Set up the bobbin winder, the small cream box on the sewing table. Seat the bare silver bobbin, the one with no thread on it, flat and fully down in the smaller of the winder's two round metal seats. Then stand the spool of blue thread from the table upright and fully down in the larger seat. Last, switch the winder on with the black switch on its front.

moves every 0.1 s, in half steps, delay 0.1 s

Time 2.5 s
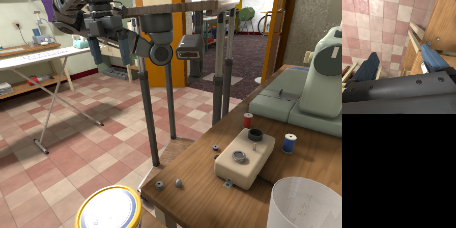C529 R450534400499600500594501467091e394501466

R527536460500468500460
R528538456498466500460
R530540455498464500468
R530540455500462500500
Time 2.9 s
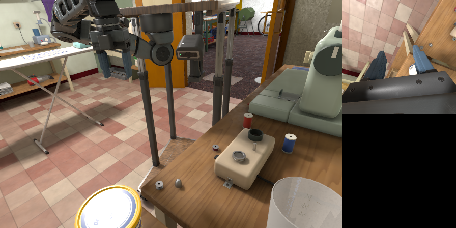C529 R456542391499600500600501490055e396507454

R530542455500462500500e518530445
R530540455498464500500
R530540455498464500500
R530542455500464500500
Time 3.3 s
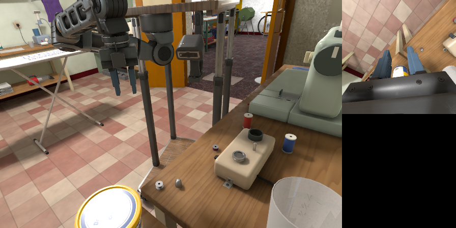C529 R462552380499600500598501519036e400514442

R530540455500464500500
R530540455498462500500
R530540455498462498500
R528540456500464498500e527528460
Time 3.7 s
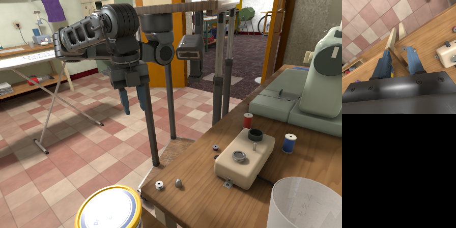C529 R469561370500600500589500546036e405523431

R528542456500464500500
R526544458498464500500
R525550462498466500500
R524558465498472500500
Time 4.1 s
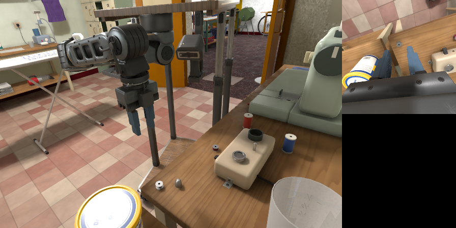C529 R474572360500600500573500569036e411529422

R524566465500482500500e527536470
R522574467e524540475
R516566476e517536482
R510546488
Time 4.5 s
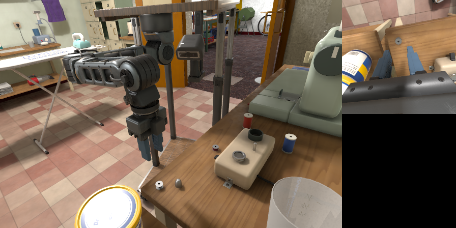C529 R479587352500600501565499576036e417538416

R505524495
R502508500498500500500
hold
hold
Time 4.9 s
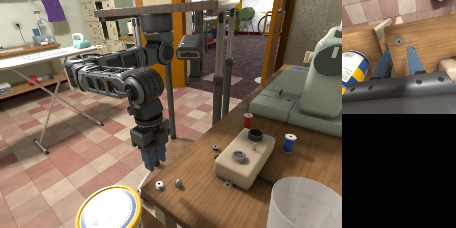C529 R480593351500600500565500576036e418542414

hold
R500496502
hold
R500492502
R501492504
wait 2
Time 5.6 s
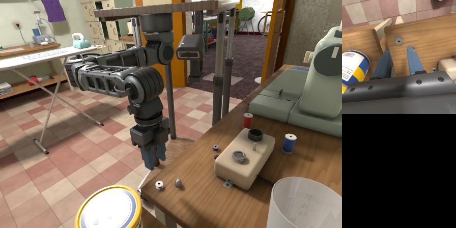C529 R480592351500600500565500576036e418542414

hold
R500510502
R502526500
R504544499
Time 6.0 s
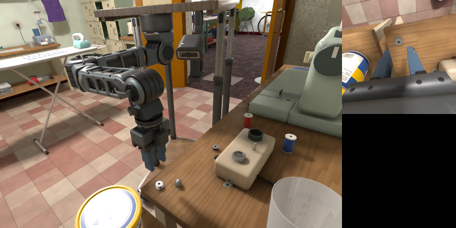C529 R480594351500600500565500576036e418542414

R504556499e504530497
R502562502e498532502
R500560502e502534500
R501548504e500530502
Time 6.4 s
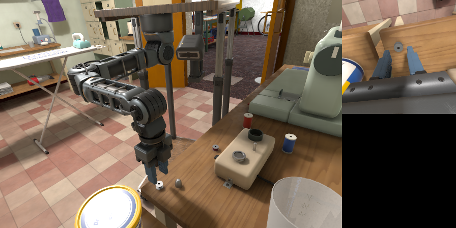C529 R481607350500600500565500576036e419549414

R500528502e500520502
R500520502e502512500
R500514502
R500510502
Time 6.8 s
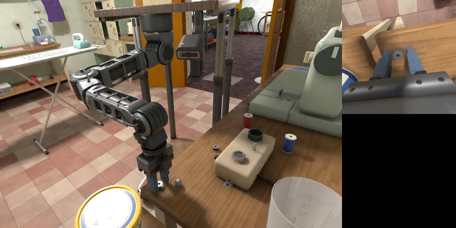C529 R481614350500600500565500576036e419554414

R500510502
R500506502
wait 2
R500490500
R498480500500500500464
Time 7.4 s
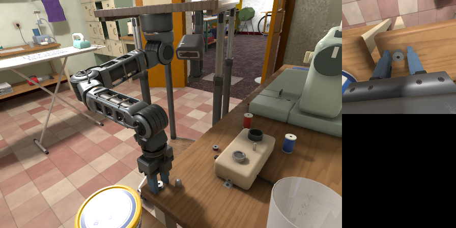C529 R481616350500600500565500576036e419555414

R498480500
hold
hold
hold
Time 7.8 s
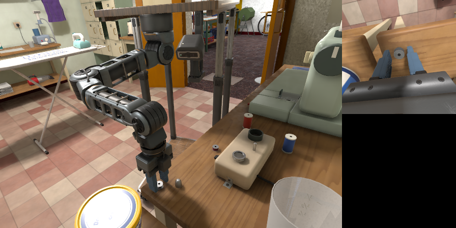C529 R480613350500600500565500576033e419554414

hold
R500494502
R500480502
R500460502
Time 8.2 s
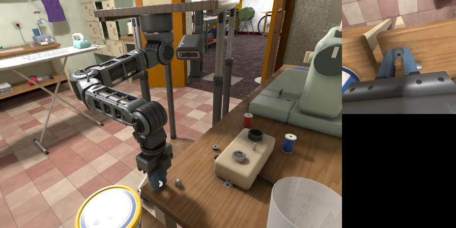C529 R480613350500600500565500576022e419554414

R500434502e500464498
R502414502e499448496
R509400502
R521404504
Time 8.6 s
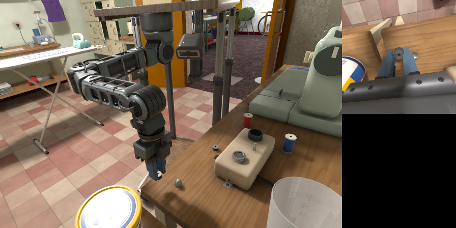C529 R481600350500600500565500576022e418546414

R553434510
R587470515e547478468
R603490516
R604496518
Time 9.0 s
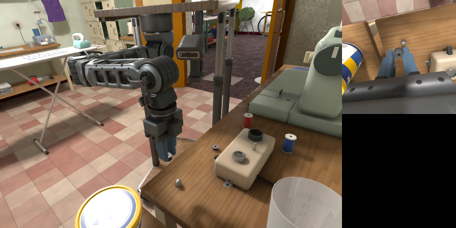C529 R492586352500600500565500576022e425538410

R604498518
R604498518e567496466
R604502518e571496467
R604506518e575504469
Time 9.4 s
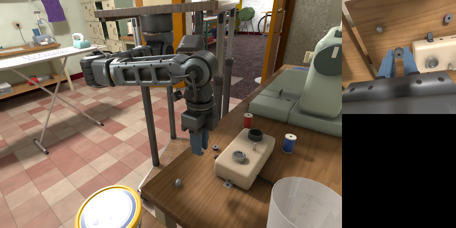C529 R515586355500600500565500576022e439537402

R597514517e572508473
R587518517e567510478
R566514513e550510486
R545506509e535508491
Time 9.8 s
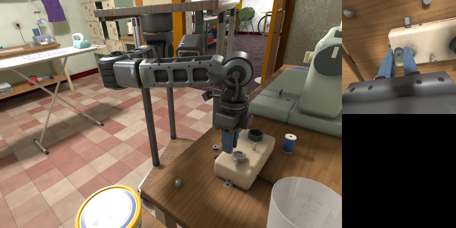C529 R536590359500600500565500576022e455539396

R520500506e514500497
R505498503e504498499
Re498502500
hold
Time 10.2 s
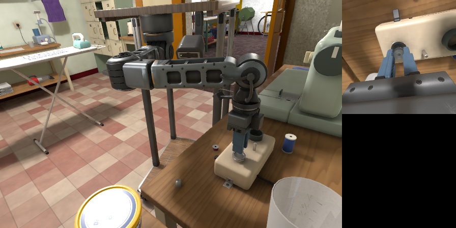C529 R542591360500600500565500576022e460539395

hold
R498504502
R500512502
R500516502
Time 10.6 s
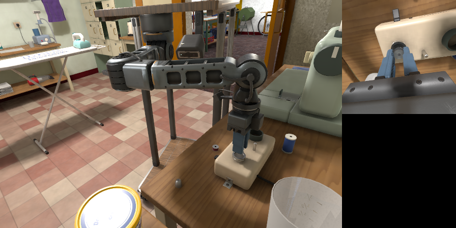C529 R542592360500600500565500576022e460540395

R498514502
R498512502
R498514502
R498520502
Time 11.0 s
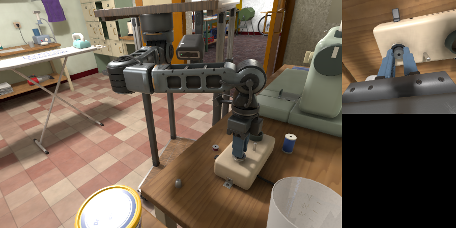C529 R542595360500600500565500576022e460542395

R498524502
hold
hold
R500506502
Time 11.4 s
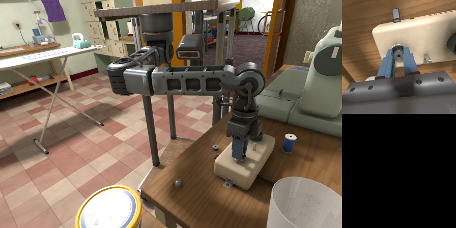C529 R542597360500600500565500576022e460543395

R500500502
R500498502
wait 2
R500496502500500500511
R500494502
hold
R500492502
R498486502
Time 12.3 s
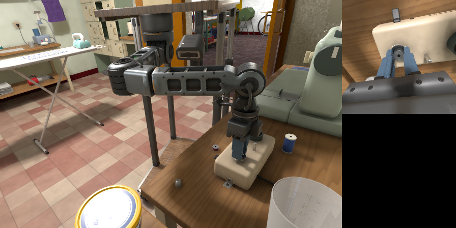C529 R542596360500600500565500576028e460543395

R498480502
R498476502
R500478502e498484502
R500484502
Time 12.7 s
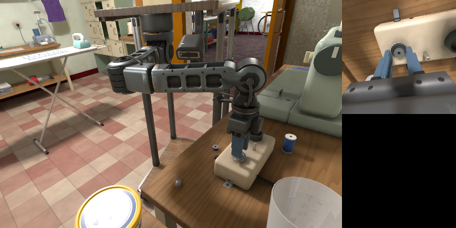C529 R542593360500600500565500576032e460541395

hold
hold
R499498504500500500468
hold
hold
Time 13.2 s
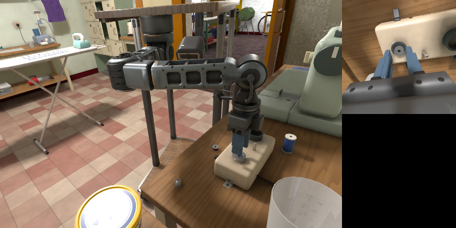C529 R542592360500600500565500576032e460540395

hold
hold
hold
hold
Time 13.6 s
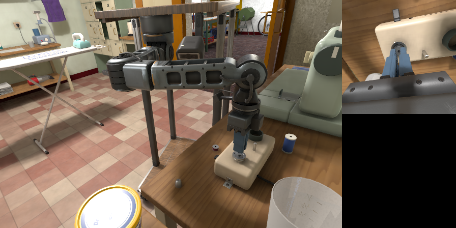C529 R542592360500600500565500576005e460540395

hold
R500498502
R500504502
R498510502
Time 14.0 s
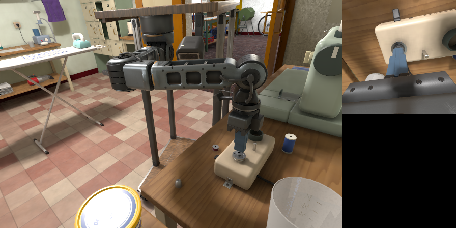C529 R542592360500600500565500576000e460540395

R498512502
R498512502
R500512502
R498518502
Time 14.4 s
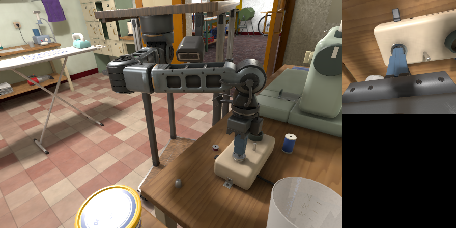C529 R542594360500600500565500576000e460541395

R499522504
R499528504
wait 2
R499516504
R498504502
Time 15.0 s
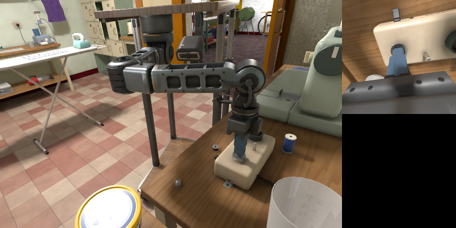C529 R542595360501600499565500576000e460542395

R498502502
hold
hold
R498486502500500500540
R503470505500500500540
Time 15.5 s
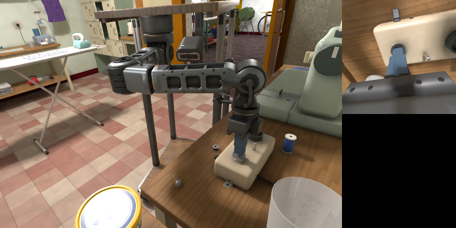C529 R542595360500600500565500576000e460542395

R521456514497498496540
R546456526494494491540
R569472537489490488540e524494495
R585490546487490484540e531502494
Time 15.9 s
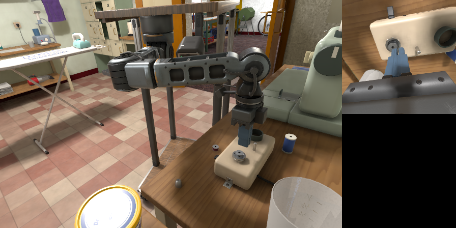C529 R547587362503600498563499578007e462539395

R591498549488488482532e533510493
R593500549488488482500e540510494
R594498551486488480500
R592500551488488482500
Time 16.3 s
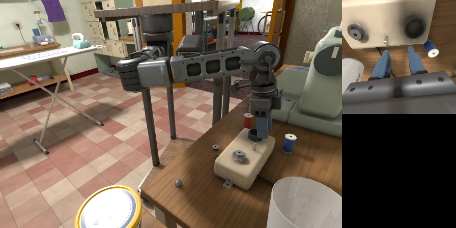C529 R567587372516598489556500583043e470540394

R583508549491492487500
R572522545495496493500e555514497
R554522534e545506499
R535514522e531508500
